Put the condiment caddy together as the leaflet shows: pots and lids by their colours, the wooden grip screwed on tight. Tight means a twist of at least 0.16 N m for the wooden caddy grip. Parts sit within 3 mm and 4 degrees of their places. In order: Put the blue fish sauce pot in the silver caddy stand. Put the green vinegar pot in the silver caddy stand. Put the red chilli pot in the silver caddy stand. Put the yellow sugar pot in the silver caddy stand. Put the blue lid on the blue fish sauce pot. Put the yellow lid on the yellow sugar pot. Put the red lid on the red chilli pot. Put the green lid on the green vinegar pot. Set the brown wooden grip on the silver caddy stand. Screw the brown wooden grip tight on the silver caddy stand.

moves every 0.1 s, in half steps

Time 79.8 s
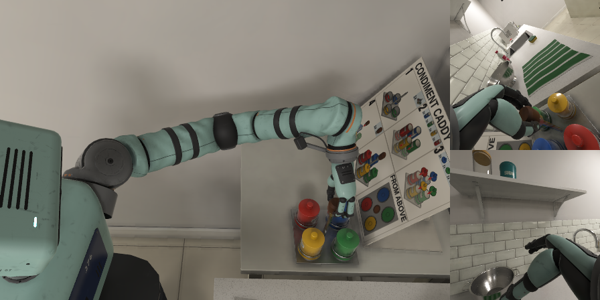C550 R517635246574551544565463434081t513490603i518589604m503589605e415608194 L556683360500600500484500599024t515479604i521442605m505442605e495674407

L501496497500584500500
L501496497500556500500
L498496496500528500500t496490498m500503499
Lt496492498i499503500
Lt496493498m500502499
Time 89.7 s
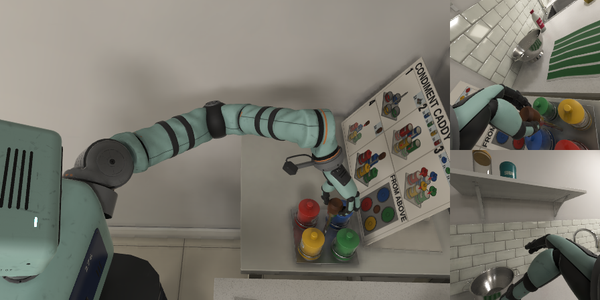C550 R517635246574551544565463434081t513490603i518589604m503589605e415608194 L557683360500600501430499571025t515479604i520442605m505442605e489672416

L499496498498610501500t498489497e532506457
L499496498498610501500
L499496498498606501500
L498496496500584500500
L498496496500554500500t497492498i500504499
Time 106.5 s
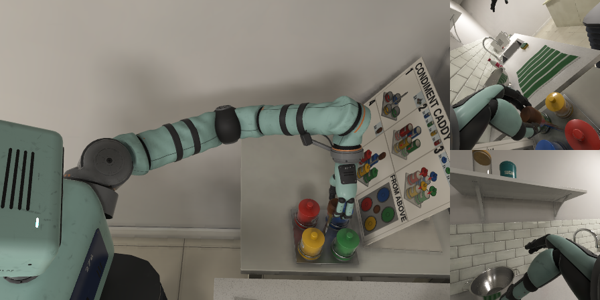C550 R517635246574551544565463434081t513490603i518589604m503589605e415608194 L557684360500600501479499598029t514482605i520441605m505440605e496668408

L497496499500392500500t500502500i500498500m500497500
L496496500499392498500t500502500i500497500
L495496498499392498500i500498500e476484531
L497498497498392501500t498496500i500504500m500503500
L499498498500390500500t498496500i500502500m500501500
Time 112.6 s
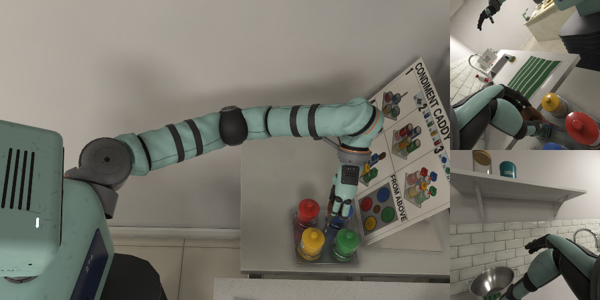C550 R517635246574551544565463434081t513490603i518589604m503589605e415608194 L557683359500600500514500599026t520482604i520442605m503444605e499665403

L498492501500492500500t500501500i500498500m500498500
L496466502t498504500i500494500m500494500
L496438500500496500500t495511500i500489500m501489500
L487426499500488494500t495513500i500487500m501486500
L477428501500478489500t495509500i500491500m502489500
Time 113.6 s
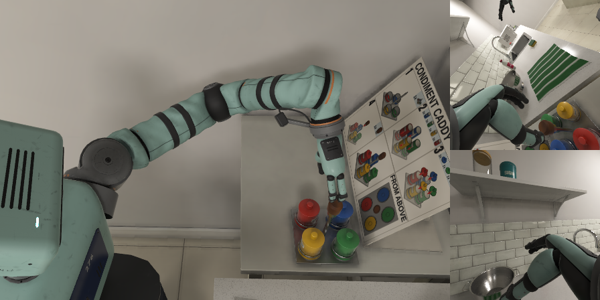C550 R517635246574551544565463434081t513490603i518589604m503589605e415608194 L548662360516599504476500597055t513495605i520427605m505427605e490658417

hold
hold
L499498498
hold
hold
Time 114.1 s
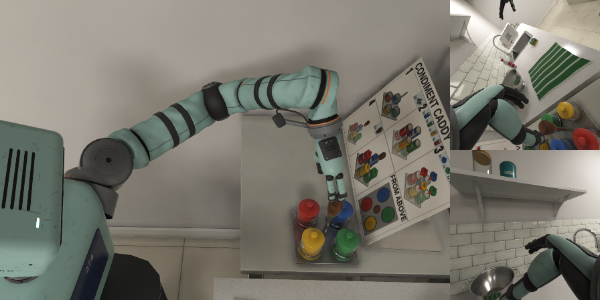C550 R517635246574551544565463434081t513490603i518589604m503589605e415608194 L548662360517599504476500597055t513495604i520427605m505427605e489658418

hold
hold
hold
hold
hold
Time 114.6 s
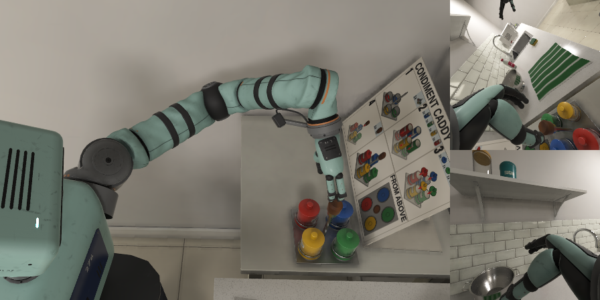C550 R517635246574551544565463434081t513490603i518589604m503589605e415608194 L548662360517599504476500597055t513495604i520427605m505427605e489658418

done
